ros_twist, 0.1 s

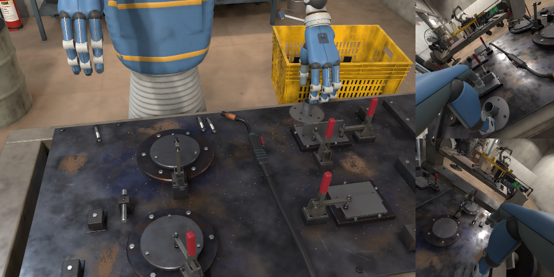R 638 -207 351, 0 0 -100, 100 0 0, 154, tips 26 -17 196, 37 167 199, 7 168 200, -22 168 194. L 576 502 110, 0 0 -100, -100 0 0, 95, tips 26 -14 198, 37 -135 200, 7 -136 200, -22 -137 194. Camera 1673 -50 849, -76 12 -64, 16 99 0

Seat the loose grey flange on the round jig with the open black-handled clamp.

right_twist: {linear: {x: 0.000, y: 0.000, z: 0.000}, angular: {x: 0.00, y: 0.00, z: 0.00}}
right_gripper: {position: 0.154}
right_thumb: {thumb_x: 0.000, thumb_y: 0.000, thumb_z: 0.000}
right_index: {index_x: 0.000, index_y: 0.000, index_z: 0.000}
right_middle: {middle_x: 0.000, middle_y: 0.000, middle_z: 0.000}
right_ring: {ring_x: 0.000, ring_y: 0.000, ring_z: 0.000}
left_twist: {linear: {x: 0.000, y: 0.000, z: 0.000}, angular: {x: 0.00, y: 0.00, z: 0.00}}
left_gripper: {position: 0.096}
left_thumb: {thumb_x: 0.000, thumb_y: 0.000, thumb_z: 0.000}
left_index: {index_x: 0.000, index_y: 0.000, index_z: 0.000}
left_middle: {middle_x: 0.000, middle_y: 0.000, middle_z: 0.000}
left_ring: {ring_x: 0.000, ring_y: 0.000, ring_z: 0.000}
